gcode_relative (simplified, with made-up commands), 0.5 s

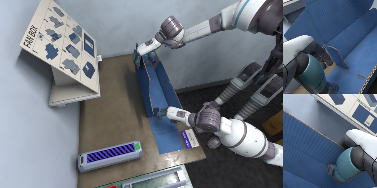R 643 -359 273, 16 -5 -99, 93 -33 17, 0, tips 19 57 148, 31 73 153, 6 74 153. L 647 -85 83, 13 -33 -93, -63 70 -34, 51, tips 21 -22 153, 30 -93 155, 6 -94 155. Base. Camera 967 204 846, -29 -54 -79, -86 51 -3

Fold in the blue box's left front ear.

T2 G91 G1 X-64.5 Y12.8 Z-26.0 A-0.2 B-7.7 C2.1 S50.9
